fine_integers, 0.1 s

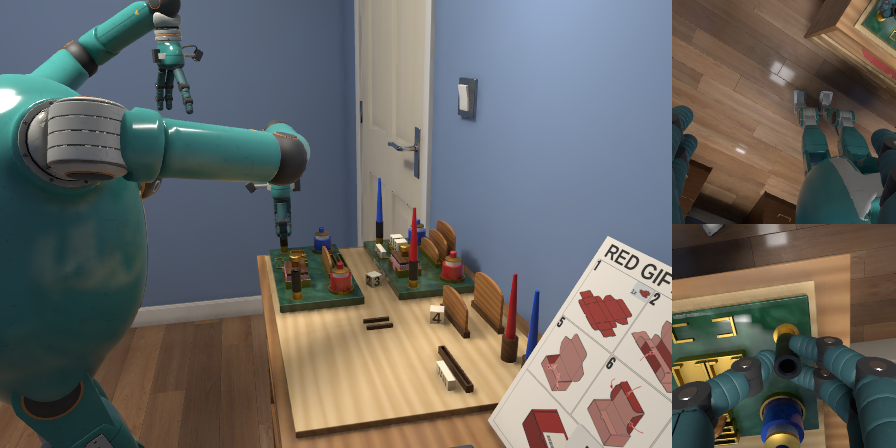R 499 23 84, 0 0 -100, 55 84 0, 6, tips 0 -12 144, 12 12 145, -12 10 145. L 359 254 383, 0 -1 -100, 0 -100 1, 126, tips 0 75 145, 12 -74 147, -12 -74 147. Base. Camera -181 -1047 507, 59 75 -31, 78 -62 -3
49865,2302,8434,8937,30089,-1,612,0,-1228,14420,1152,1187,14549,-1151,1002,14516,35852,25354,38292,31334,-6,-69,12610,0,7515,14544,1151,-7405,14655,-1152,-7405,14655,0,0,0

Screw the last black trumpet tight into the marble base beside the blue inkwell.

49724,2444,8634,15358,27375,-10,0,0,1031,13148,1151,-623,13739,-1151,-592,13729,35798,25355,38325,31334,-5,-56,12610,0,7515,14544,1151,-7405,14655,-1152,-7405,14655,-6,-7,0
